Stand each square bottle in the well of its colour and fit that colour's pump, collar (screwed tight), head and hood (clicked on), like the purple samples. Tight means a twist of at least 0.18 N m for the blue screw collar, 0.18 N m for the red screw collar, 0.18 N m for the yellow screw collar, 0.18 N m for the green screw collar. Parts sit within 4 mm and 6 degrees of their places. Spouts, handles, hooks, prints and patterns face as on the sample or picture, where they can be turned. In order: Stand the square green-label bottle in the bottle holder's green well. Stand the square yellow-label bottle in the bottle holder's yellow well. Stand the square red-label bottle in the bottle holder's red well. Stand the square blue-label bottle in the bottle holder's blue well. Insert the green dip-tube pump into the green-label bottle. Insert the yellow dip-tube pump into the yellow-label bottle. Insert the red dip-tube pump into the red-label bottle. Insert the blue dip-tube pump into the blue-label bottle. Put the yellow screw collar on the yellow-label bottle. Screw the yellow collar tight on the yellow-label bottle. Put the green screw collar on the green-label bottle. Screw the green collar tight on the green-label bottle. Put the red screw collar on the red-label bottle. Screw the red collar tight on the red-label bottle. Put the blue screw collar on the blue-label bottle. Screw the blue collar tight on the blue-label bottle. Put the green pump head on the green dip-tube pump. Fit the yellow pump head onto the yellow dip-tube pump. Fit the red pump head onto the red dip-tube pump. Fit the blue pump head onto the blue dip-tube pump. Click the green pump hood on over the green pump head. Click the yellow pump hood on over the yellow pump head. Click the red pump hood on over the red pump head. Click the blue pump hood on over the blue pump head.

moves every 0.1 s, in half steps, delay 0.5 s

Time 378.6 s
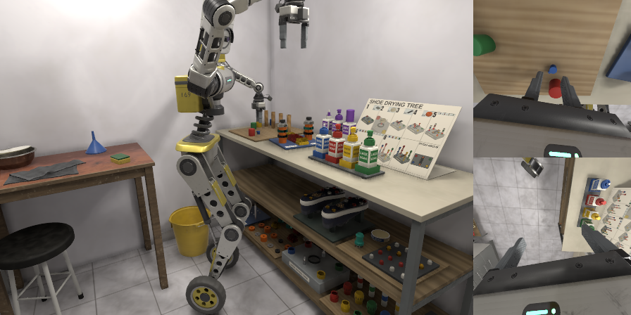C517 R553488536500600500572500569110e489458514 L534593731500600500520500402036e472500734

hold
L500502500
hold
hold
hold
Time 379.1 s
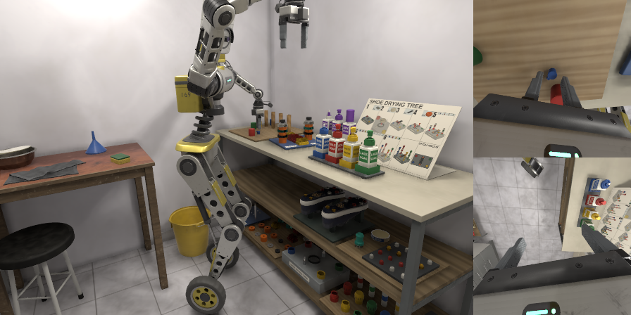C517 R554488536500600500572500569110e489458514 L533600731500600500512500401036e476502735

L503516499
L503532499
L503536499
L500528500
R500500500 L500520500
L500512500e504508502
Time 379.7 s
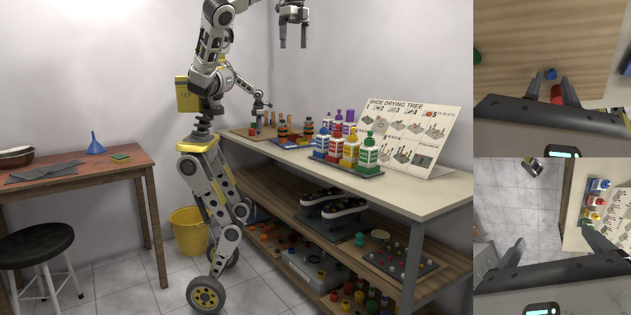C517 R553488536500600500572500569110e489458514 L534601731500600500513500401036e477502736

L500506500e497508501
hold
hold
L500498500498500499464
hold
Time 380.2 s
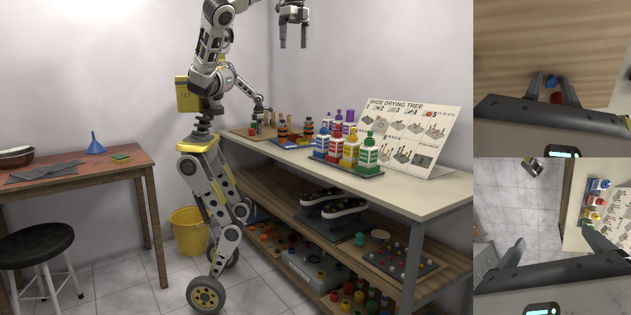C517 R554488536500600500572500569110e489458514 L534608730500600500513500401036e481505736

L500500500500500500500
hold
hold
hold
L500476500
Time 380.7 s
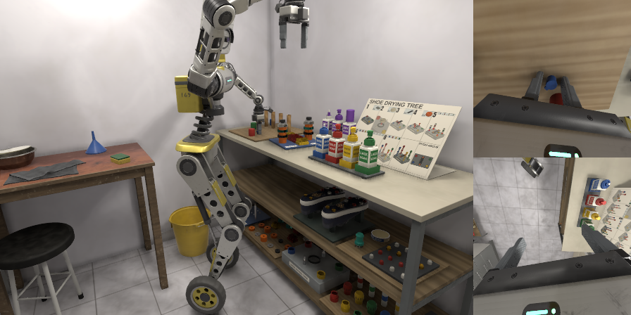C517 R554488536500600500572500569110e489458514 L534609730500600500513500401019e481505736

L502450496
L507424486500496500500
L515410472500494500500
L523406456500492500500
L529412439500488500500e496504500
